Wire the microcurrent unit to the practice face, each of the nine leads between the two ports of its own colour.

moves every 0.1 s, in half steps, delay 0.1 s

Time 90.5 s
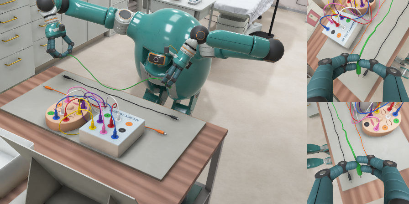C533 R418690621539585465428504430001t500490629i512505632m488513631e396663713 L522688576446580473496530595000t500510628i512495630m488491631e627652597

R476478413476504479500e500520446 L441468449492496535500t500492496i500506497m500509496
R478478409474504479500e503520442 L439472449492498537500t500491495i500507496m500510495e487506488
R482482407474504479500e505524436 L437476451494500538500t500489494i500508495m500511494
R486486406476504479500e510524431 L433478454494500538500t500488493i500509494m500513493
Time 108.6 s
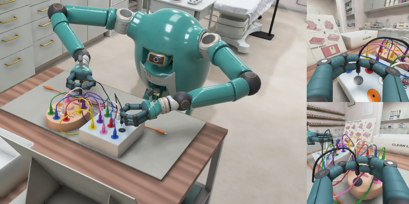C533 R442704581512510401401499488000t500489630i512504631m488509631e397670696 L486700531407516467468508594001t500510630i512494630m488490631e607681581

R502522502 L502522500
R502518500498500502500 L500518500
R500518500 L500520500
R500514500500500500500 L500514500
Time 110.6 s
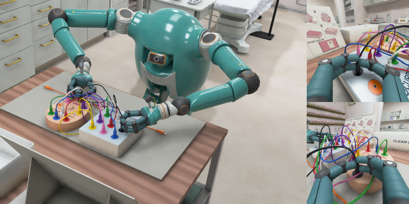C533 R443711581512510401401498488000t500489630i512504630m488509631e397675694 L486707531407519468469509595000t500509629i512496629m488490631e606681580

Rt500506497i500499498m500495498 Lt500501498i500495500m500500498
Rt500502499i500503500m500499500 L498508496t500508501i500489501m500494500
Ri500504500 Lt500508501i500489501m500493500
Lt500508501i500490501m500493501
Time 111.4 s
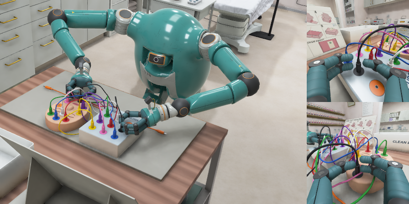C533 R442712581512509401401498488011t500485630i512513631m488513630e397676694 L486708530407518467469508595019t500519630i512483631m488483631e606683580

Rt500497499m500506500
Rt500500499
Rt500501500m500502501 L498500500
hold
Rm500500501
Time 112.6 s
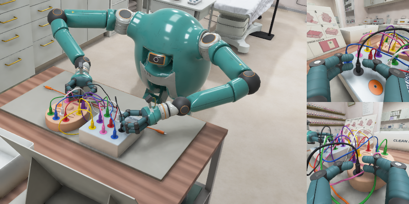C533 R442712581512510401401499488018t500482629i512517631m488518631e397675695 L486707531407519468469508595017t500518630i512483630m488483631e607681580

R497498512500496500500 L514498504502498498500e515518508
R495492524502492502500 L523492509503498492500e525512511
R494482532506484505500 L531484512506498483500
R496472534508476505500 L531472512507498477500
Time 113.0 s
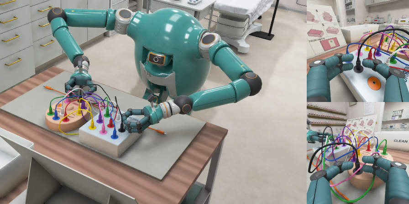C533 R442711584515510402401499485017t500482629i512517631m488516631e396674699 L489706531408521467468507594017t500518630i512483630m488483631e610683582

R495460528511472507500 L525462511507500473500
R494452519515468512500 L519458508506502468500
R494448515514468516500 L515454506504506468500
R494450515516470518500 L514454504501508470500
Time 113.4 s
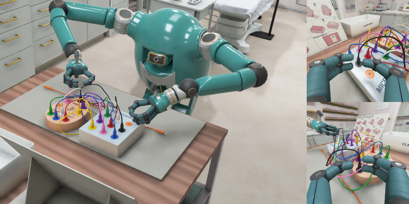C533 R441703590533519408406495465017t500482629i512517631m488516631e396668710 L494699533414541468469510595017t500518630i512483630m488483631e612673583

R496450518518474520500m500501500 L513452506501510470500
R490454519518476522500 L515454506499510470500
R477462522519478524500 L519458510499512470500
R467474522519480526500 L522468517499514470500
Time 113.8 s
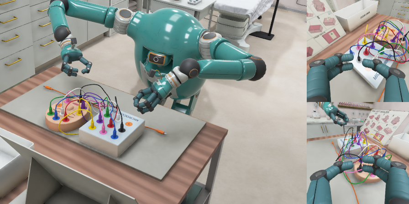C533 R439691595547539421418486444018t500482629i512517631m488517631e396663714 L498688535425561475480516597017t500518630i512483630m488483631e607664582

R459484522517484530500 L527478525497514472500
R455494521517486532500 L531490528497514472500
R455500521519488532500 L531504528497514472500e497474506
R456506519519490532500 L527518527497516472500e496480504
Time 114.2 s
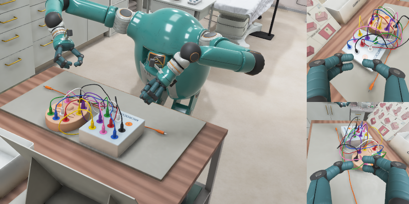C533 R431689599546557431428478434018t500482629i512517631m488517631e397660713 L504684540436574480493520598017t500518630i512483630m488483631e606660582

R458512519519492532500 L523526525497516472500e492494499
R462518518519492530500 L520534520497516472500e486496496
R464524518521492531500 L518536516497514472500e486498496
R466528518523492531500 L517538514497514472500
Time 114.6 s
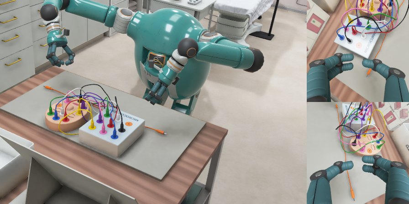C533 R420692604533577445441472425018t500482629i512517631m488517631e397657710 L510690546453587486511522597017t500518630i512483630m488483631e604657582

R468534519525494529500e505486474 L515542514497514472500
R472534517525494529500e505488476 L515538512497516472500
R474536517525494529500e503496470 L515540512499516472500
R476540517527494527500e503500470 L513542512499514472500
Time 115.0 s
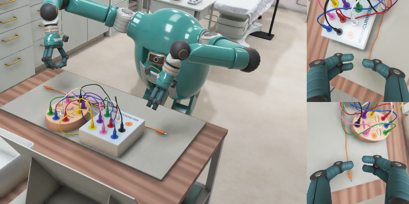C533 R413698608519590460450473418018t500482629i512517631m488517631e398656706 L514698548469594488525520595017t500518630i512483630m488483631e600657581

R476542517527496525500e504500468 L511542511497514472500
R478544516527496525500e506498464 L513544512497514472500
R480542516528496523500 L513542510499514472500
R482542516528498521500 L513544510499514474500e470502495
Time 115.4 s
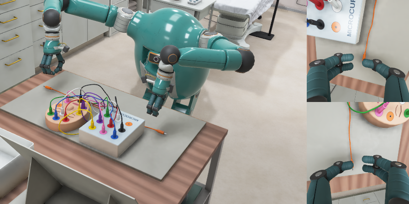C533 R408707613501598479457482411018t500482629i512517631m488517631e399656699 L517707551488599489539515591017t500518630i512483630m488483631e595658580

R483536512522498519500 L509538509498512478500e474496497
R487532511517498514500 L509532507498508484500
R493518507 L506518503499504492500
hold
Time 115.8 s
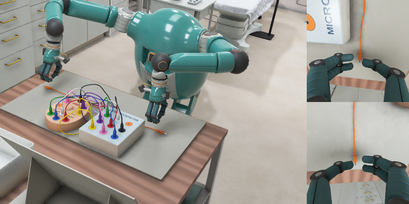C533 R404716616488599497461492408018t500482629i512517631m488517631e400657692 L520717553505599488549508587017t500518630i512483630m488483631e589659579

L500500502
hold
R500508500 L500508500
R502526500500502500500 L500524498500498500500
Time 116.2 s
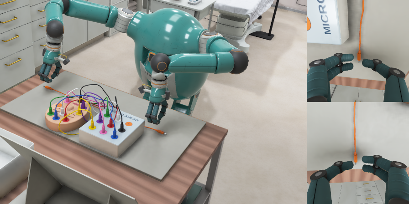C533 R404716616487599497461492408018t500482629i512517631m488517631e400657692 L520717553505599488549508587017t500518630i512483630m488483631e589659579

R502540500 L500538498
R500544500500502500500 L498544498500498500500
R500542502 L498542498500498500500
R500536500500502500500 L498538500500498500500
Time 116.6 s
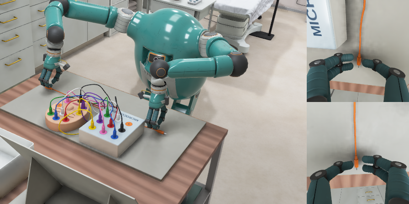C533 R404723616487599497460492409018t500482629i512517631m488517631e400660692 L520724553505599488548508587017t500518630i512483630m488483631e589662578

R500530500500502500500 L500530500500498500500
R500522500 L500522500
R502514500 L500514500
hold
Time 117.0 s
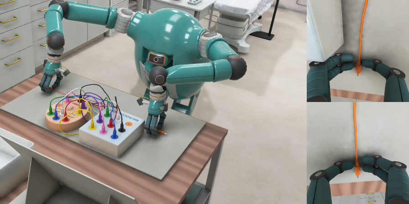C533 R404729617487599497459492409017t500483628i512517630m488517631e399662691 L520730553505599488547508588017t500517629i512483630m488483631e589664577

R500512498t500503502i500495501m500494500 L500512498t500497501i500505500m500505499
Lm500505500
Lm500505500
Rt500503501i500495500m500494499 Lt500497501i500504500m500505500
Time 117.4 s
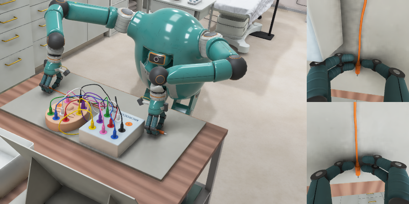C533 R404729617487599497459492409013t500484628i512516631m488512631e399662692 L520730553505599488547508588012t500516628i512486630m488487631e589665577

Rt500503501i500495500m500494499 L498512496i500504501m500505500
Ri500495500m500495500 Li500504501m500502500
Rt500498501i500495500m500501500 Lt500497501i500504501m500499500
Ri500495500 Lt500496501i500504501
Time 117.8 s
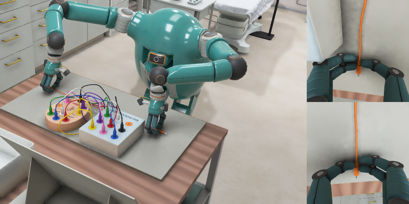C533 R404729617488599497459492409007t500485628i512512630m488508631e399662692 L520730553505599488547508588007t500514628i512489630m488491631e589665577

Ri500495500m500501499 Li500505501
Lt500502501
Ri500496501 Li500505501
Ri500496501
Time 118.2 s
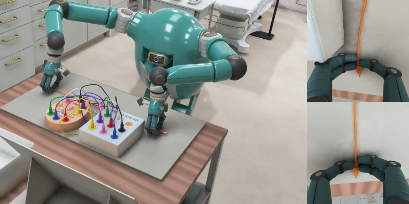C533 R404729617488599497459492409008t500484628i512509630m488509630e399662691 L520730552504599488547509588005t500512628i512491630m488489631e589665577

Rt500501501i500500501m500499500 Li500504501
Rt500505499i500497499m500496498 Lt500498500i500501500m500503499
Rt500509497i500494497m500493497 Lt500494498i500504498m500506497
Rt500510496i500493496m500492496 Lt500491496i500506497m500507496
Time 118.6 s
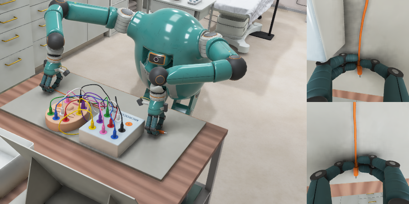C533 R404729616488599497459492409006t500484628i512508630m488508630e399662691 L519730552504599488546509588005t500513628i512492630m488489631e589665577

Rt500510496i500493497m500492496
Li500506498m500507497
Rm500492497 Lt500493497i500507498
Ri500495498 Lm500508496
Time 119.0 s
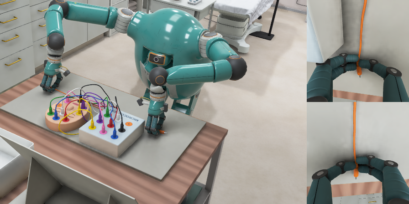C533 R404730617488599497459492409001t500488627i512504628m488507629e399662691 L520730553505599488547508588001t500510627i512494628m488491630e589665577

Rt500509497 Lt500492496
R498506498500502500500t500511495i500493496m500489494 L502506500t500491496i500508497m500509496
R500500498498502498500t500512495i500492496 L500500500502500500500t500491495m500510495
R500486496497502494500t500512494m500488494 L500486500501498506500t500490495i500508496
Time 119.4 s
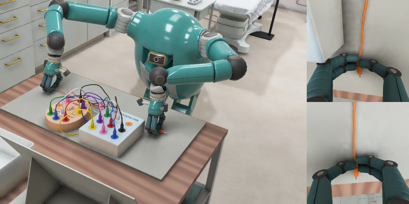C533 R404730617488599497458492409000t500488627i512504628m488507630e399662692 L520730553505599488547508588000t500509627i512494629m488491630e589665577

R500466496491504487500i500491495 L500468502502498516500t500490494i500509496m500511494
R502450496486506480500t500510495i500492496m500489494 L500452502503498525500t500489493i500509495m500512494
R502444498481506476500t500507497i500495497m500491496 L498448502505498527500t500491495i500507496m500510495
R503442494479508471500t500505498i500496498m500493497 L496448500505498529500t500494497i500504498m500508497
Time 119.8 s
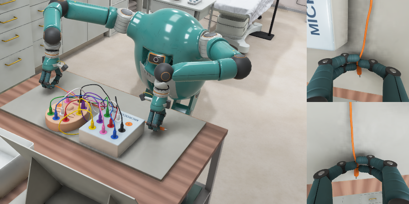C533 R405722616499599489454490412000t500489628i512504630m488508631e398660698 L519722553492599490544512589000t500509628i512496629m488491630e597663579

R501442492479508469500m500492496e498486536 L496448500505496531500t500495497m500507497
R501444488479508471500t500506497 L496450500505496531500
R502444486477508471500 L496450498505496531500t500494497e542490517
R500444484477506471500 L494450497505496531500e540492517
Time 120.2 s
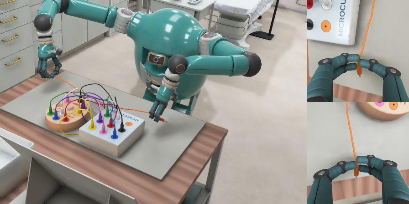C533 R405711614517595475447487416000t500488628i512504631m488508632e398658703 L518712553472596492538518590000t500510628i512496630m488491631e604661581

R500448480475506471500 L494450495505494531500e538496516
R501450474475506473500 L493452493505494531500e534496516
R499454470475506473500 L491454493505494531500
R498456466473506475500 L489452491505494531500
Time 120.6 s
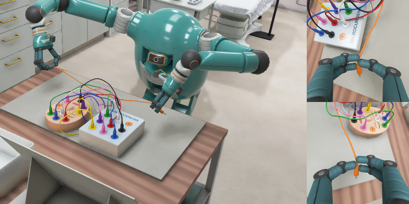C533 R406697608536582455440484422000t500488628i512504631m488508632e397659707 L515700552449586494529524593000t500510629i512496630m488491631e614660586

R498462462472504477500 L487454488507494531500
R499468458472504477500 L485456486505492531500
R501472452470508477500 L482458482505492531500
R503474452470514479500 L480462480505492531500
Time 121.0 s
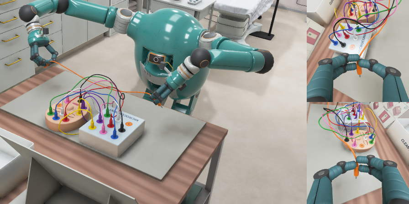C533 R406689598547563438433480428000t500488628i512504631m488508632e397663706 L512689549431572493517526595000t500510629i512496630m488491631e617661587

R508476451472518481500 L476464477505492531500
R514480451476520483500 L472466477503490528500
R522488450478524483500t500507497 L468470478503490528500
R528494449478528483500t500506497 L464476480503490530500
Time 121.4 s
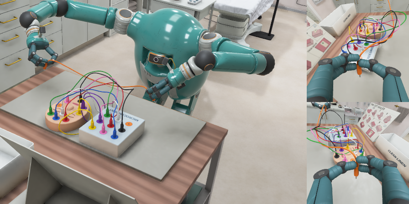C533 R409683587545543421421477443000t500488628i512504631m488508632e396666706 L506681544417555489505526596000t500510629i512496630m488491631e618663587

R533502453479528486500 L457490485505488529500
R535512458483528486500 L455506493505488529500
R532522463483528486500 L462524498503488527500
R532528467485528488500 L470536499501488524500e500520496
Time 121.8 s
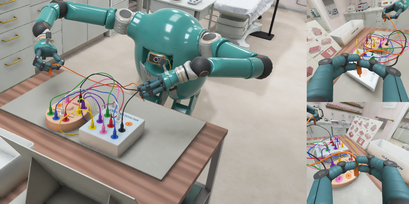C533 R415684578532528410410479461000t500489628i512504631m488508632e396667705 L498678541409539484493523597000t500510629i512496630m488491631e616666585

R525532475485526488500 L478540500501488524500e502518498
R518534480487526488500t500507497i500495497 L486540500503488523500
R512548483489528489500t500506497 L488544499503488523500
R506552485487530488500 L488550499503488525500
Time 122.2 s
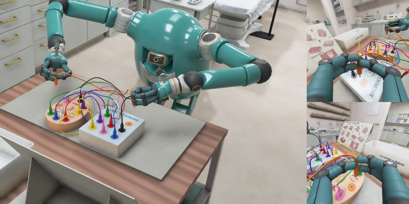C533 R421690572516516403403485481000t500489628i512504631m488508632e398659699 L493686541406523476481519596000t500510629i512496630m488491631e616670585

R503556488489528489500 L490550501503488525500
R501546494493524493500 L494540499502488520500
R500528498496516496500 L496524500501492512500
R500512500 L500512500499496506500
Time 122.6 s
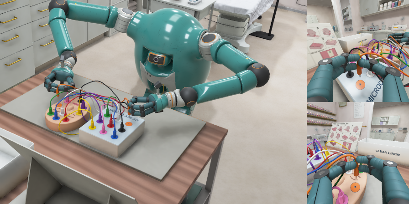C533 R421701569497508400400492502000t500489629i512504631m488508632e400661690 L491696540405507468469513594000t500510629i512496630m488491631e615674584

hold
hold
hold
hold
hold
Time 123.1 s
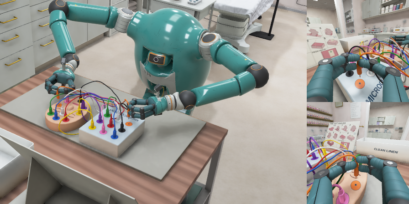C533 R421702569494507400400493505000t500489629i512504631m488508632e400662688 L491697540406505467467512594000t500510629i512496630m488491631e614675584

R500498498
hold
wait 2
R500508504496500502500 L502508500498500502500
R501516508494500503500 L504516500496500504500
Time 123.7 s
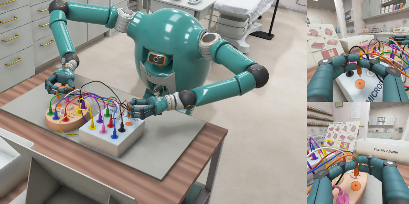C533 R421702569494507400400493505000t500489629i512504631m488508632e400662688 L491697540406505467467512594000t500510629i512496630m488491631e614675584

R503520506494500503500 L502522500494500503500
R504518504494500503500 L502520500494500503500
R502518502496500504500 L502518500
R500520502t500508496i500494496m500491495 L500518500
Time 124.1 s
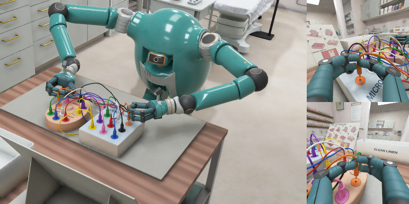C533 R422705570494502400401491505000t500489629i512504631m488508632e400666688 L492701541406501467467515593000t500510629i512496630m488491631e614679584

R500520500t500509495i500493495m500490494 L498518500
R500520500t500510494i500492494m500488493 L500518500
Rt500512493i500491493m500487492 L500514500500500500500t500493496i500505497m500508496
R498512500t500513492i500490493m500486492 Lt500492495i500506496m500509495
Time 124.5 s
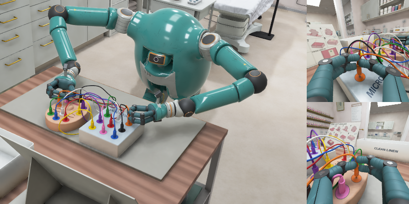C533 R422708571494501400401490506000t500489628i512504630m488508632e400668687 L492704541406500467467516593000t500510629i512496630m488491631e614681583

Ri500489493m500486491 Lt500491494i500507495m500510494
Rt500513492m500485491 Lt500489494i500508495m500511494
L500512498t500487492i500510494m500513493
R496518500 L500518498i500510493m500514492
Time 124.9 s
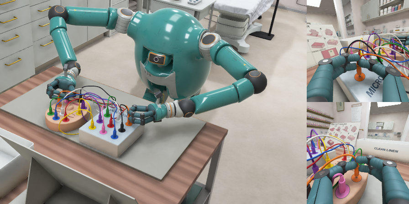C533 R422708571494501400401490506000t500489628i512503630m488508632e400668687 L492704541406499467467516593000t500509629i512496630m488491631e614682583

R496526498 L502526498t500487491i500511493
R498536498 L500532498
R498540500 L500540498
R496548502498498500500 L500548498502500502500
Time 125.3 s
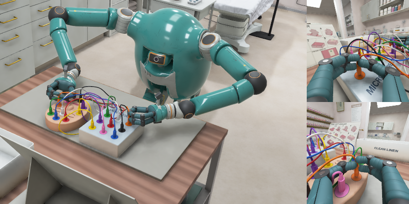C533 R422710570494500400401490506000t500489628i512503630m488508631e400670686 L492705541406498467467516593000t500509629i512496630m488491631e614684583

R496552502498498500500 L502552496502500502500
R498550500508500499500 L498548496505500492500
R498548498520500498500 L496548496508500481500
R496530498516498498500e502486498 L498530496508502487500
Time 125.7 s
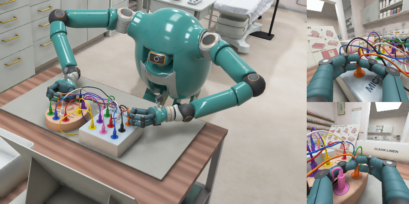C533 R422711570494497400401490506000t500490629i512503631m488508632e400672685 L492706541406495466466516593000t500509629i512496630m488491631e613685583

R496510500504498498500t500513491 L500510498504502496500
R496504502500500500500t500509494i500495495m500490494 L500504498t500492494i500506495m500509494
R498500502t500500498i500505498m500501497 L500500498t500501499i500496499m500500498
Rt500494501i500512500m500508499 Lt500508500i500489500m500493499
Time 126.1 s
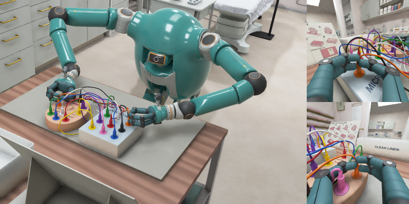C533 R422711570495501400401490505000t500489629i512504631m488508632e400670686 L492706541406500467468516593000t500509629i512496630m488491631e614683584

R498500500t500493502i500512500m500509499 Lt500509501i500488501m500492500
Rt500493502 L500500500t500509502i500490501m500493500
Rt500495500i500504500m500503500 Lt500504501i500496501m500497501
Rt500497500 Lt500501500i500499500
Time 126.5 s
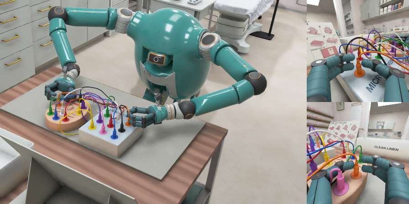C533 R422711570494502400401490505017t500482630i512516631m488516630e400669686 L492706541406501467468515593018t500518630i512484631m488483631e614683584

Rt500499500 Lt500499500
R500500502t500501500 L502502500m500501500
R501496510502498500500t500502500 L510500503500498498500t500499500
R502490520504494500500 L521494508499498494500
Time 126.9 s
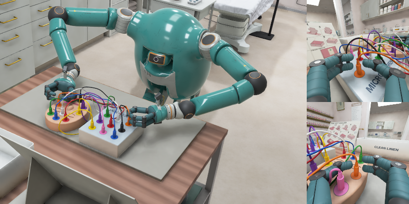C533 R422711571495502400401490505019t500481630i512517630m488517630e399669687 L492706541406501467467516593018t500518630i512483631m488483631e615682584

R500474522508490499500 L531484512497500488500
R500460522512486499500 L533472512498500484500
R499440524514484502500 L531452512498500484500
R497432526514484502500t500495499i500505500m500505500 L529436511498502482500t500505500i500495500m500495500
